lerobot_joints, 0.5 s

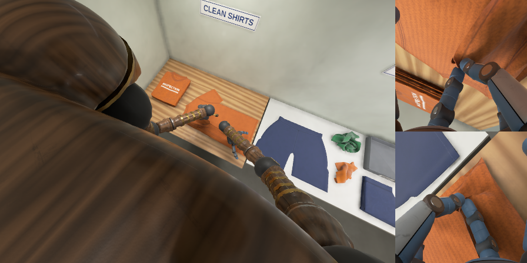R joints -2 29 -84 49 10 -96 -30, 508 -99 862, 13 -70 -71, -12 70 -71, 0, tips 0 -5 179, 115 0 177, 2 11 181, -120 0 176. L joints -85 -21 59 87 -8 -77 102, 524 350 883, 19 39 -90, -27 -86 -43, 0, tips 0 11 182, 115 0 177, -1 -6 182, -115 0 177. Torso joints 720. Base. Head 38 70. Camera 79 35 1936, 26 20 -94, 61 -79 0
{"right_j1.pos": -1.5, "right_j2.pos": 29.3, "right_j3.pos": -83.7, "right_j4.pos": 49.5, "right_j5.pos": 9.8, "right_j6.pos": -96.4, "right_j7.pos": -30.1, "right_grip.pos": 0, "right_thumb_x.pos": 0.0, "right_thumb_y.pos": -5.1, "right_thumb_z.pos": 178.7, "right_index_x.pos": 115.4, "right_index_y.pos": 0.0, "right_index_z.pos": 176.9, "right_middle_x.pos": 1.7, "right_middle_y.pos": 11.1, "right_middle_z.pos": 181.1, "right_ring_x.pos": -120.4, "right_ring_y.pos": 0.0, "right_ring_z.pos": 175.6, "left_j1.pos": -85.5, "left_j2.pos": -21.4, "left_j3.pos": 58.7, "left_j4.pos": 87.4, "left_j5.pos": -7.8, "left_j6.pos": -77.2, "left_j7.pos": 101.8, "left_grip.pos": 0, "left_thumb_x.pos": 0.0, "left_thumb_y.pos": 11.0, "left_thumb_z.pos": 182.1, "left_index_x.pos": 115.4, "left_index_y.pos": 0.0, "left_index_z.pos": 176.8, "left_middle_x.pos": -1.1, "left_middle_y.pos": -6.1, "left_middle_z.pos": 182.1, "left_ring_x.pos": -115.2, "left_ring_y.pos": 0.0, "left_ring_z.pos": 177.0, "t1.pos": 719.8, "forward.pos": 0.0, "left.pos": 0.0, "turn_left.pos": 0.0, "pan.pos": 37.6, "tilt.pos": 70.3}

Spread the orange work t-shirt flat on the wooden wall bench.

{"right_j1.pos": -2.0, "right_j2.pos": 29.3, "right_j3.pos": -83.5, "right_j4.pos": 49.1, "right_j5.pos": 9.9, "right_j6.pos": -96.4, "right_j7.pos": -29.9, "right_grip.pos": 0, "right_thumb_x.pos": 0.0, "right_thumb_y.pos": 20.3, "right_thumb_z.pos": 161.0, "right_index_x.pos": 115.4, "right_index_y.pos": 0.0, "right_index_z.pos": 176.6, "right_middle_x.pos": -0.3, "right_middle_y.pos": -28.9, "right_middle_z.pos": 151.1, "right_ring_x.pos": -120.3, "right_ring_y.pos": 0.0, "right_ring_z.pos": 175.7, "left_j1.pos": -84.1, "left_j2.pos": -21.6, "left_j3.pos": 59.5, "left_j4.pos": 89.2, "left_j5.pos": -3.5, "left_j6.pos": -78.3, "left_j7.pos": 99.2, "left_grip.pos": 0, "left_thumb_x.pos": 0.0, "left_thumb_y.pos": -20.2, "left_thumb_z.pos": 160.9, "left_index_x.pos": 116.0, "left_index_y.pos": 0.0, "left_index_z.pos": 176.4, "left_middle_x.pos": 0.2, "left_middle_y.pos": 36.5, "left_middle_z.pos": 151.7, "left_ring_x.pos": -115.0, "left_ring_y.pos": 0.0, "left_ring_z.pos": 177.5, "t1.pos": 719.8, "forward.pos": -0.2, "left.pos": -0.2, "turn_left.pos": 0.0, "pan.pos": 37.6, "tilt.pos": 70.3}
